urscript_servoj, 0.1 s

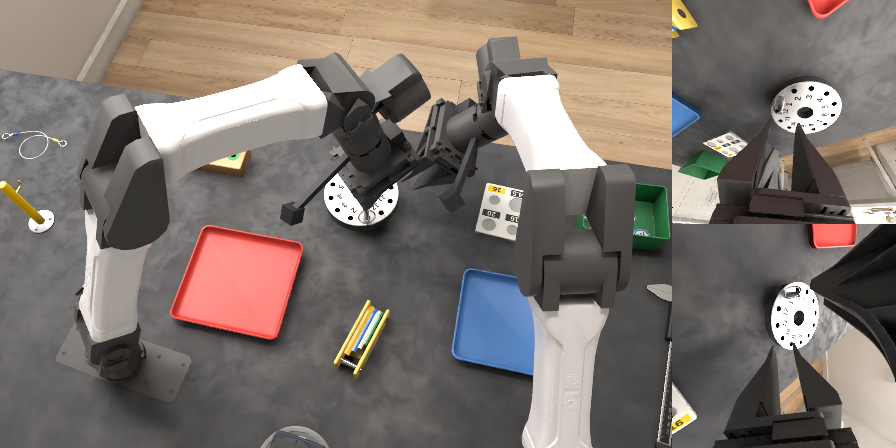R joints 21 42 68 58 51 19, 435 -32 868, -8 65 -76, -6 76 65, 23. L joints 40 28 78 60 90 0, 376 32 883, 20 -16 -97, 65 76 1, 32. Camera -38 -131 1637, 42 21 -88, 32 -94 -7
servoj([0.3588, 0.7390, 1.1949, 1.0129, 0.8848, 0.3347]) # right
rq_move(178) # right
servoj([0.7058, 0.4845, 1.3571, 1.0452, 1.5770, 0.0032]) # left
rq_move(147) # left

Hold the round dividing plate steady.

servoj([0.3614, 0.7509, 1.2155, 0.9640, 0.8579, 0.3368]) # right
servoj([0.7162, 0.4855, 1.3831, 1.0031, 1.5806, -0.0167]) # left
